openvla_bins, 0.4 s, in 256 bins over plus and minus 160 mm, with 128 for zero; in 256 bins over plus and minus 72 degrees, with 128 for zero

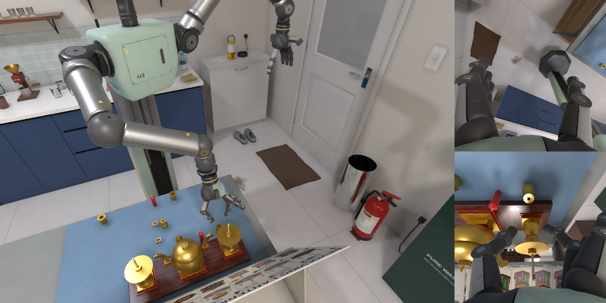R -33 248 914, 20 93 32, 89 -31 33, 44, tips 0 -32 144, 23 103 129, 0 30 146, -23 96 135. L 240 -399 1101, 3 78 63, -68 48 -56, 126, tips 0 76 145, 23 -74 147, 0 -74 147, -23 -74 147. Base. Camera 906, -3 -78 -63

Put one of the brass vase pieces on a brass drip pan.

127 153 157 128 133 132 89 128 128 128 128 128 128 128 128 128 128 128 128 128 128 128 128 128 128 255 128 128 128 128 128 128 128 128 128 128 128 128 128 128 128
